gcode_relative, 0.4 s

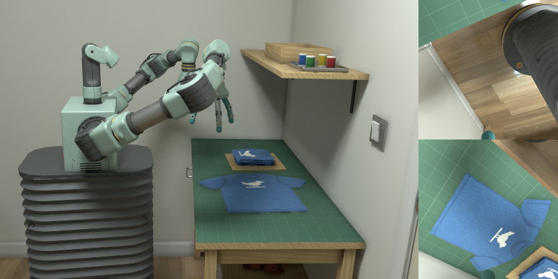R 439 -107 327, 0 0 -100, 0 100 0, 142, tips 0 -82 147, 71 41 147, -71 41 147. L 394 223 316, 0 0 -100, 0 -100 0, 142, tips 0 82 147, 71 -41 147, -71 -41 147. Base. Camera 145 -1488 672, 19 94 -28, 98 -19 3

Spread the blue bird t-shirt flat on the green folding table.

T1 G91 G1 X0.3 Y1.5 Z0.0 A-0.1 B0.0 C0.0 S142.1
T2 G91 G1 X0.3 Y1.5 Z-0.4 A-0.1 B0.0 C0.0 S142.1
M100 (base) 26.9 87.3 -5.5
